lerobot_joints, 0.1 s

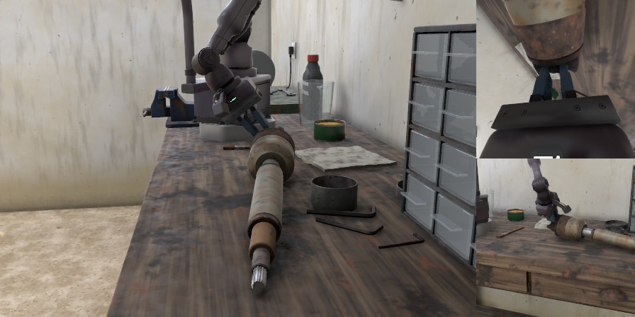R joints 43 60 -39 97 78 75 -53, 229 -360 979, 54 28 -79, -76 -24 -60, 17. Camera 626 -1290 1169, -42 87 -25, 90 43 -2
{"j1.pos": 43.4, "j2.pos": 59.5, "j3.pos": -39.5, "j4.pos": 97.4, "j5.pos": 78.2, "j6.pos": 74.6, "j7.pos": -52.7, "grip.pos": 18}

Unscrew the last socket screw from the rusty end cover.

{"j1.pos": 50.7, "j2.pos": 62.4, "j3.pos": -34.7, "j4.pos": 96.0, "j5.pos": 83.6, "j6.pos": 82.7, "j7.pos": -58.7, "grip.pos": 18}
